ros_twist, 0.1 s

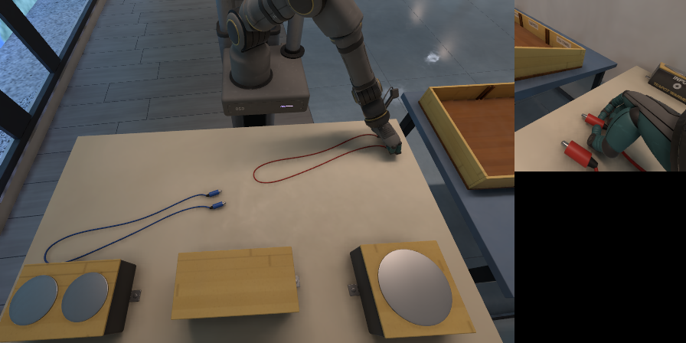R 334 431 0, -10 41 -91, 97 25 1, 3, tips 15 27 90, 15 48 91, 5 36 58. Base. Camera 752 -2 610, -51 1 -86, 5 100 -2

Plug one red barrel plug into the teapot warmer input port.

twist: {linear: {x: 0.011, y: -0.006, z: 0.111}, angular: {x: -0.01, y: 0.00, z: -0.17}}
gripper: {position: 0.000}
thumb: {thumb_x: 0.000, thumb_y: 0.000, thumb_z: 0.000}
index: {index_x: 0.009, index_y: -0.012, index_z: -0.008}
middle: {middle_x: 0.000, middle_y: 0.000, middle_z: 0.000}
cmd_vel: {linear: {x: 0.000, y: 0.000}, angular: {z: 0.00}}
